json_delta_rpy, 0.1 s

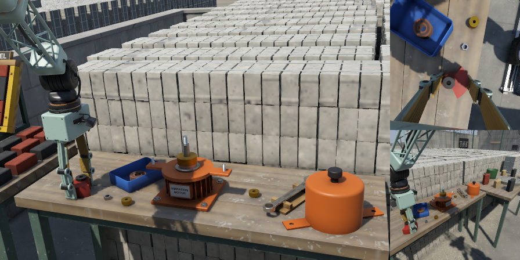R 950 272 826, 0 0 -100, -100 1 0, 75. Camera -12 -505 1402, 87 35 -34, 35 -93 -7

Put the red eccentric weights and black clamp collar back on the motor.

{"arm": {"position": {"x": 0.2, "y": -1.5, "z": 16.5}, "grip": 0.38}}
